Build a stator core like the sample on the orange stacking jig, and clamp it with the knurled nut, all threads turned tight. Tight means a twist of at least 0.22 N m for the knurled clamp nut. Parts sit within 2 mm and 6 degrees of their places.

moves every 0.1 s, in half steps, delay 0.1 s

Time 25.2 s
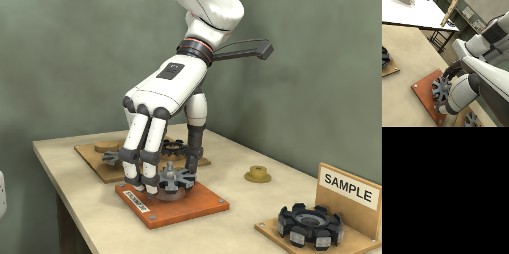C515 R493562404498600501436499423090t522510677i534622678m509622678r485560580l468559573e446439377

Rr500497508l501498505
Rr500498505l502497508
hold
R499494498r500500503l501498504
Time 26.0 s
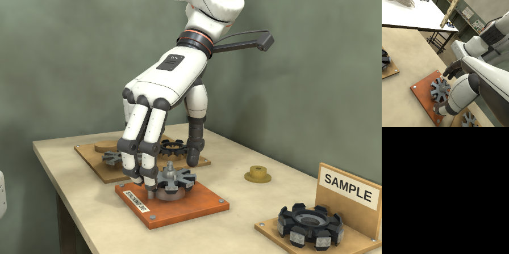C515 R493555404498600501436500423096t522507676i534625678m509625678r486558591l469556584e444437375

R481462522500498500500r500500503
R466474548500494500500
R451484569499490498500
R443494580499488498500
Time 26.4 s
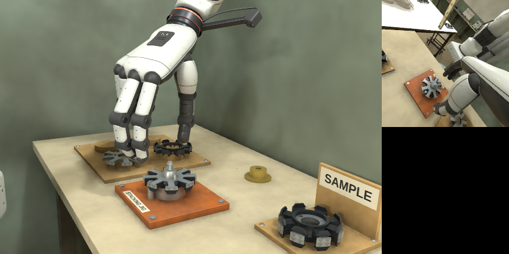C515 R488550412499600501439500421096t522507676i534625678m509625678r486557593l469556584e440436376

R439502583500488500500
R441508581500488500500
R444514579502488499500
R455520563503490500500
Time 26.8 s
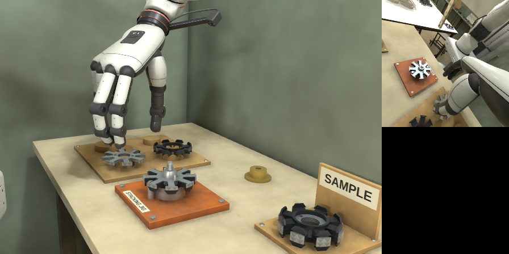C515 R473551432500600499447499415096t522507676i534625678m509625678r486557593l469556584e435439387

R465522546503492500500
R479522528
R490518513503498500500
R497512502
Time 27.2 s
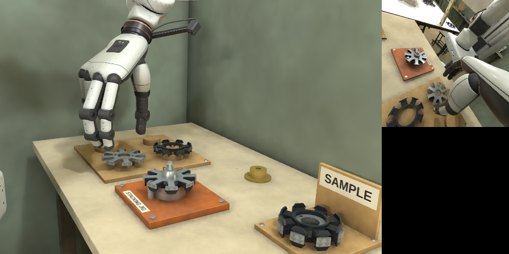C515 R468556440500600499450499413096t522507676i534625678m509625678r486557593l469556584e434442392

hold
hold
hold
R499500498
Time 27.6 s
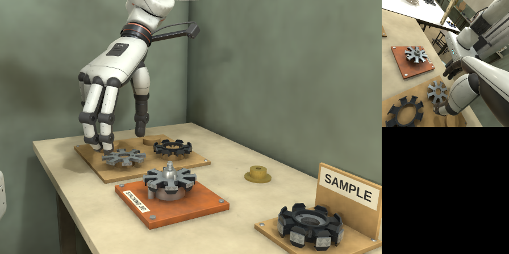C515 R468557440500600500451500413096t522507676i534625678m509625678r486557593l469556584e434443393

hold
hold
hold
R502502499
R502510499
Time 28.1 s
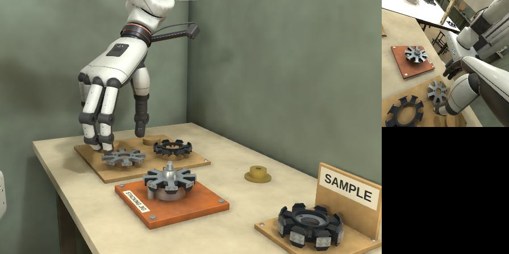C515 R468557440500600500451500413096t522507676i534625678m509625678r486557593l469556584e435443393

R500526500
R500536500
R502534499
R500524497t499504500i500497500m500497500
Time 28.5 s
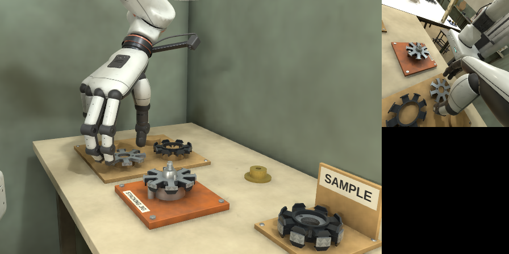C515 R468564441500600499451499413096t522507676i534625678m509625678r486557593l469556584e436446396

R499512498t499506500i500495500m500495500
Ri500495500m500495500
R499500498t500505500i500495500m500495500
Rt500505500i500495500m500495500
